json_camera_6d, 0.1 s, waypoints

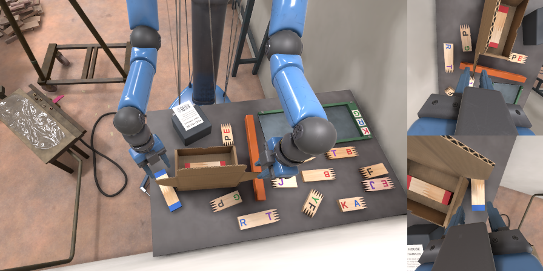R -151 111 732, 20 67 72, -81 53 -27, 53. L 166 97 619, -22 43 87, -10 -90 42, 26. Base. Camera 1662, 3 -43 -90
{"right": {"position": [-0.151, 0.111, 0.732], "rotation": [0.557, 0.527, -0.642, -0.807, 0.528, -0.266], "gripper": 0.053}, "left": {"position": [0.166, 0.097, 0.619], "rotation": [-0.970, -0.009, -0.241, -0.096, -0.902, 0.422], "gripper": 0.026}, "base": [0.000, 0.000, 0.000]}

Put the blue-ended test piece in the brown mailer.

{"right": {"position": [-0.153, 0.119, 0.741], "rotation": [0.480, 0.574, -0.664, -0.864, 0.443, -0.241], "gripper": 0.053}, "left": {"position": [0.166, 0.097, 0.620], "rotation": [-0.970, -0.009, -0.241, -0.096, -0.902, 0.422], "gripper": 0.026}, "base": [0.000, 0.000, -0.001]}
